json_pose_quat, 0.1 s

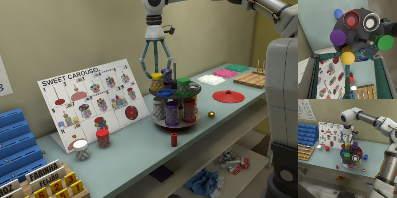R 549 20 232, 0 0 -100, -74 67 0, 43, tips 0 -26 199, 24 14 199, -25 15 199. Base. Camera -123 618 527, 71 -58 -41, -65 -76 -6
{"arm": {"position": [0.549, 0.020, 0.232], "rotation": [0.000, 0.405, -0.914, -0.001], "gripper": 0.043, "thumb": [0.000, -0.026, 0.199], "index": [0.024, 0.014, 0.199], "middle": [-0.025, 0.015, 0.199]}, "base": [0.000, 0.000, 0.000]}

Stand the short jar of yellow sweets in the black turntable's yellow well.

{"arm": {"position": [0.549, 0.021, 0.232], "gripper": 0.028, "thumb": [0.000, -0.015, 0.196], "index": [0.008, 0.005, 0.194], "middle": [-0.009, 0.005, 0.194]}}
